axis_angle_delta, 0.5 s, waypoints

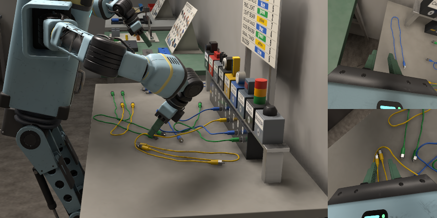R 340 -353 67, -51 23 -83, 42 91 -1, 33. L 366 416 195, 56 1 -83, 2 -100 0, 33. Base. Camera 247 -1784 649, 8 94 -33, 100 -9 0

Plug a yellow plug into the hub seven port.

right position: -0.9 0.1 -2.6; rotation: 0.00 0.00 1.00 3.0
left position: 0.0 0.0 0.0
